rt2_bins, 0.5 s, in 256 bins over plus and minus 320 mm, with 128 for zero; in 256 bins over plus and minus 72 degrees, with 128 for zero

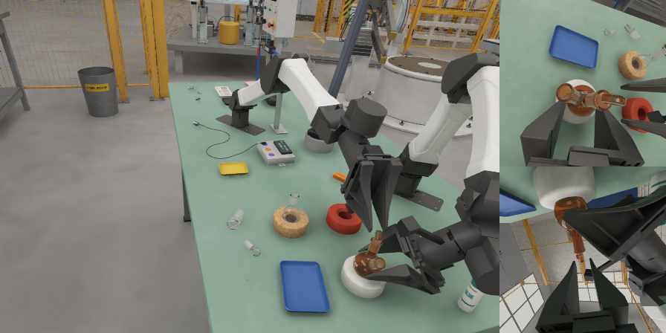R 421 323 126, 71 68 -18, -69 72 -1, 24. L 438 335 52, 28 -61 -74, -75 -62 22, 49. Camera 909 402 500, -68 -51 -53, -63 77 6

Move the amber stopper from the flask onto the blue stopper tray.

0 133 131 127 128 128 127 172 128 128 128 128 128 128 105
